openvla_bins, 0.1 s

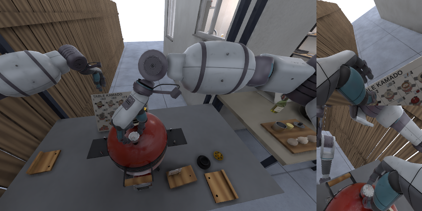R -92 110 393, 0 75 66, -79 40 -46, 18, tips 20 32 153, 26 84 155, 9 56 79. L -387 -128 716, 0 75 66, 18 65 -74, 34, tips 22 -31 153, 34 -85 154, 9 -85 154. Base. Head 12 41. Camera 729, 0 -75 -66

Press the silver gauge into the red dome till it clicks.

128 127 128 128 128 128 9 124 103 137 126 152 137 128 128 128 128 128 128 128 128 128 71 128 128 128 128 128 128 128 128 128 128 128 128 128 128
